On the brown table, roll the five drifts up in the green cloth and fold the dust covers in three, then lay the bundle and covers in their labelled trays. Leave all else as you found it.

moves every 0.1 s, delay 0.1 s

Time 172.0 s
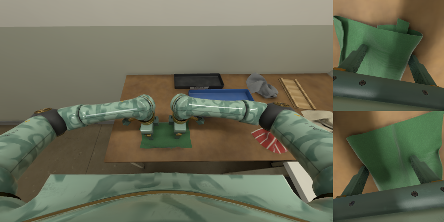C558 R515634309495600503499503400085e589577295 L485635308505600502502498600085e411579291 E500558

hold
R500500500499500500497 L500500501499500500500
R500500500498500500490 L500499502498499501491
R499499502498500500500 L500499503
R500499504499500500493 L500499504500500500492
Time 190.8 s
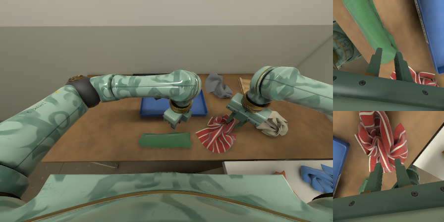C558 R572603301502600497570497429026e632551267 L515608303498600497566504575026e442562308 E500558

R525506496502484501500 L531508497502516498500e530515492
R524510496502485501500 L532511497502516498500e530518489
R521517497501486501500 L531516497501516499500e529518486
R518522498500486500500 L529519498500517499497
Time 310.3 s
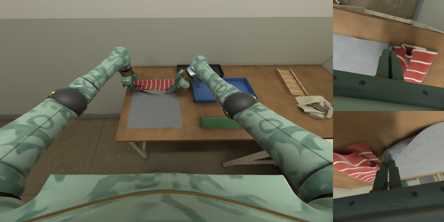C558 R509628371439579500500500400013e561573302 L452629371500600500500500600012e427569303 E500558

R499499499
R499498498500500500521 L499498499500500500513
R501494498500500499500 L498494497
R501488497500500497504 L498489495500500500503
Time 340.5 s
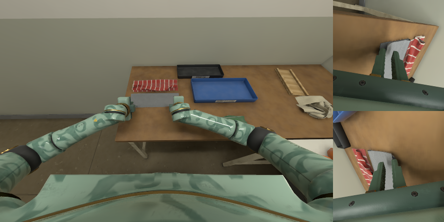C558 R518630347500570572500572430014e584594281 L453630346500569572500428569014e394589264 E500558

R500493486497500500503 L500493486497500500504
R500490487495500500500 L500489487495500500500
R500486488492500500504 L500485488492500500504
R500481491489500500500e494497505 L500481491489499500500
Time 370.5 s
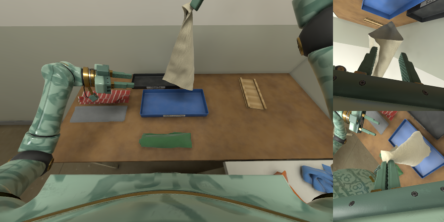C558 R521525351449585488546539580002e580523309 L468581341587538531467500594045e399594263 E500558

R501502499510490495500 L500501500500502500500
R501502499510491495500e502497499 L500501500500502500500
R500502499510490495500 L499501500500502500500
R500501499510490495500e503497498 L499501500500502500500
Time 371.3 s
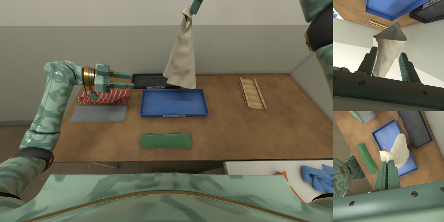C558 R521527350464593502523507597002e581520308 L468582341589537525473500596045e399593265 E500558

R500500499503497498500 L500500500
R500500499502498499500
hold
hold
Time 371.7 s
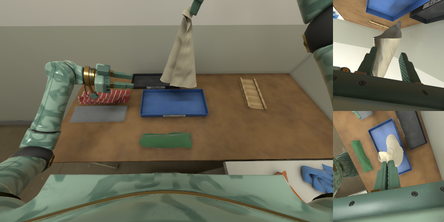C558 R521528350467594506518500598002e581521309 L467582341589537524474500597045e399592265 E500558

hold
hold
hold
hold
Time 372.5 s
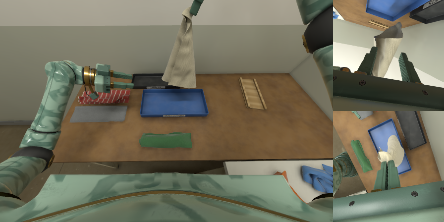C558 R521528350467594506518500598002e581521309 L467582341589537524474500597045e399593265 E500558

hold
hold
hold
hold
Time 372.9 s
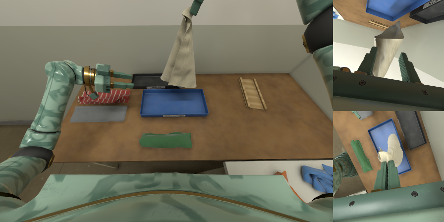C558 R521528350467594506518500598002e581521309 L467582341589537524474500597045e399593265 E500558

hold
hold
hold
hold
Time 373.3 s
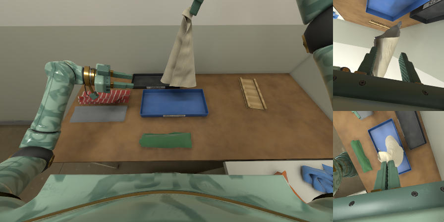C558 R521528350467594506518500598002e581521309 L467582341589537524474500597045e399593265 E500558

hold
hold
hold
hold
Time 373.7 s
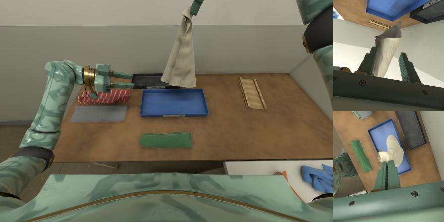C558 R521528350467594506518500598002e581521309 L467582341589537524474500597045e399593265 E500558

hold
hold
hold
hold
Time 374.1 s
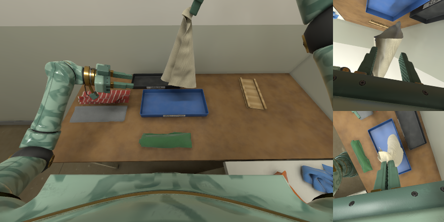C558 R521528350467594506518500598002e581521309 L467582341589537524474500597045e399593265 E500558

hold
hold
hold
hold
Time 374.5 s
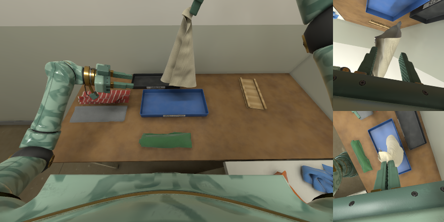C558 R521528350467594506518500598002e581521309 L467582341589537524474500597045e399593265 E500558

hold
L503500499500500499500
L508500498501500498497
L515499497501500497500
L521499496501500496496
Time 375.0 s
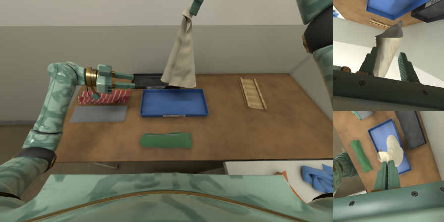C558 R521528350467594506518500598002e581521309 L470582341590535525474500597042e400593265 E500558

L527499494501500495500
L531499494502499494496
L532499494502499494500e526516495
L532499493502499494496
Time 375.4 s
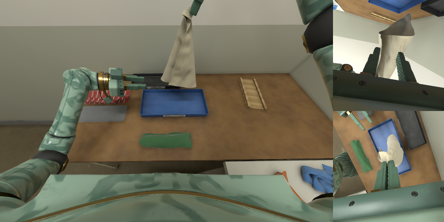C558 R521528350467594506518500598002e581521309 L482582339593528526473500596034e407598264 E500558

L532498494502500493500
L531499495502500493500
L525501498
L520502501
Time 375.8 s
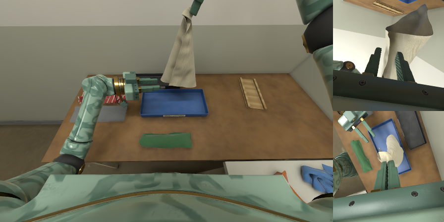C558 R521528350467594506518500598002e581521309 L496582337595518527473500596030e419604262 E500558

L517502503
L516502503e516503503
L516502504
R500499499 L516502504
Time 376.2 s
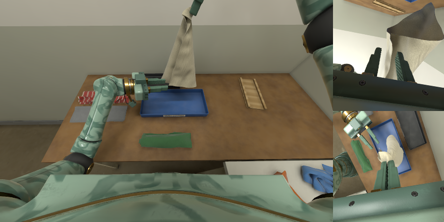C558 R521528350467594506518500598002e581521309 L504583338595518527473500596030e426606263 E500558

L514502504
L511503503
L508501502
L505500501
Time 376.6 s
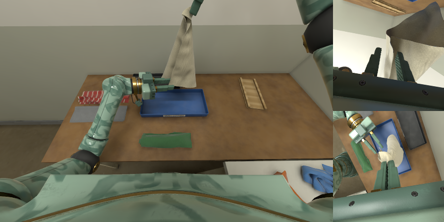C558 R521528350467594506518500598002e581521309 L510584340595518527473500596030e431606265 E500558

hold
hold
L500499499500500499470
hold
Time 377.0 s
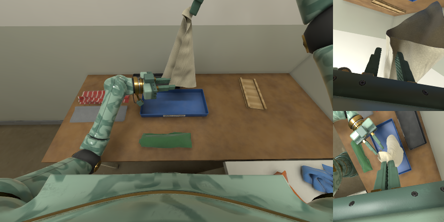C558 R521528350467594506518500598002e581521309 L511584340595518527473500596030e432606265 E500558

hold
hold
hold
hold
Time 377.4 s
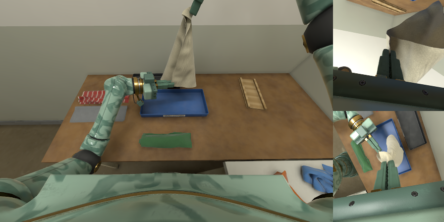C558 R521528350467594506518500598002e581521309 L511584340595517527473500596002e432606265 E500558

hold
hold
hold
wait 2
R500500499500501500500 L499500499500500501500
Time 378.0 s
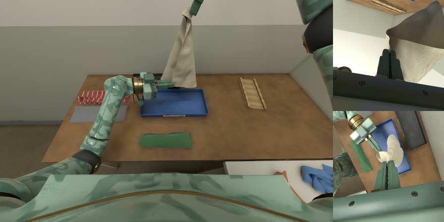C558 R521528350467594506518500598002e581521309 L511584340595517527473500596002e432606265 E500558

R501500499500503500500 L498499499500500502500
R501500498500505500500 L496498499500500503500
R501500497501508500500 L494497498500500504500
R502501496501511499500 L492496497500500505500
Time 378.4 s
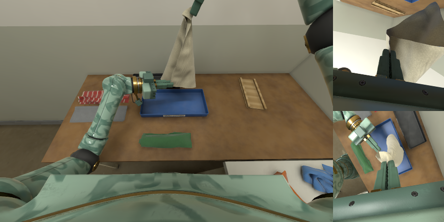C558 R521528350467594508524500597002e582521308 L509584340594520527473499596002e430605266 E500558

R503502495500514499500 L491496496500500507500
R504502495500516499500 L490496496500501508500
R504502495500517499500 L489495496501501508500
R503502495500518499500 L489494496501501508500
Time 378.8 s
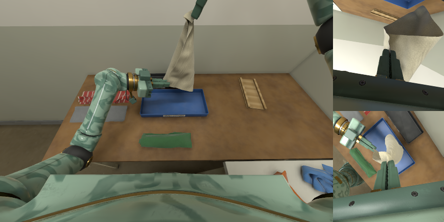C558 R523529348471594515545500589002e586521307 L505582339592530527473496596002e425603269 E500558

R503502494499518498500 L489494496500500509500
R504502494499518498500 L489494496500500509500e488490510
R503502495499518498500 L490494496500501508500
R503502495499518498500 L490494496500501508500
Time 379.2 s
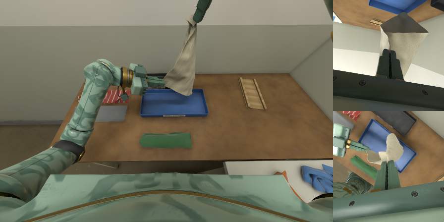C558 R524531346478595521568499573002e589518305 L500580337587542527474492596002e419599273 E500558

R503502494499518498500 L490494496500500509500
R503503494498517498500 L490493496500500509500
R502503494497517498500 L490494497500501508500
R502503495497518498500 L490494497500501508500
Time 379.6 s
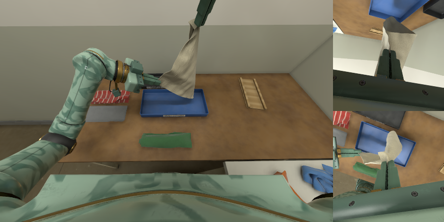C558 R525532344487597523585499552002e590513304 L496577335581553526476489596002e413593278 E500558

R502503495497518499500 L490493496500500509500
R502503494497517499500 L491493496500500509500
R502503494497517499500 L491493497501501508500
R502504494496517500500 L491493497501501508500
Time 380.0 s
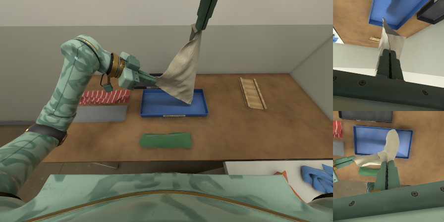C558 R526534342495598520596499527002e590507302 L492574334573563526478486597002e407585283 E500558

R501504494495518500500 L491493496500500508500e494485510
R501503495495518500500 L492493496500500508500
R502503495495517500500 L491493496500501509500
R502504494495517501500 L491493497500501509500
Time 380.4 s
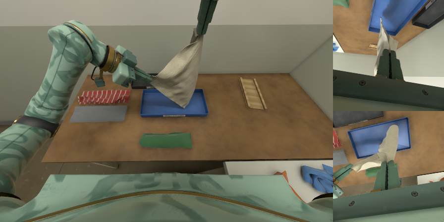C558 R527536339500599514600500500002e588503300 L488571333565571526480483597002e404578287 E500558

R501504494495516502500 L492494497500500507500
R501502496497509502500 L495496498500500504500
R500500499 L499498499
hold
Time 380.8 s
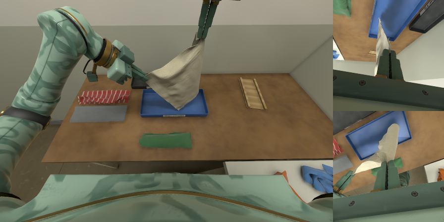C558 R527537338499600508598502483002e588501299 L485569332559577525482482597002e402571290 E500558

hold
hold
R500501497498508501500 L497496498501500504500
R501503495495515503500 L493494497501500507500
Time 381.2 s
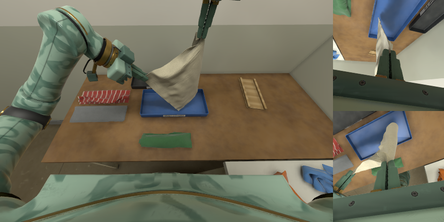C558 R527538338499600507598502481002e588501299 L485569332558577525482481597002e402571290 E500558

R501504494494517504500 L492493496500501508500
R501505494494517504500 L492492496500501508500
R501505494494516505500 L492492497500500508500
R500504494494515506500 L493493497500500508500
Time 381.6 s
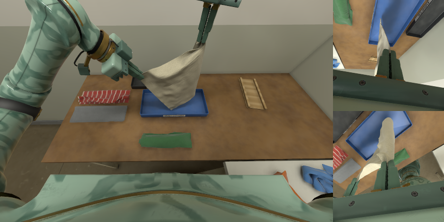C558 R527540335494600499590505456002e590500298 L481566330548584526485479597002e400563293 E500558

R500504494495515507500 L493493497500500508500
R500505495495516507500 L493492497500500508500
R500505495495516508500 L493492497500501508500
R500504495495515508500 L493492497500501508500
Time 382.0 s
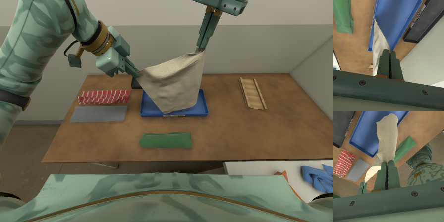C558 R527542333482598493576509436002e595502297 L478563329538589526488477597002e399554296 E500558

R500504494495514509500 L493492496500500508500
R500505494496514511500 L494493496500500507500
R500505494497514511500 L494493497500501507500
R500505495497513511500 L494492498500501507500
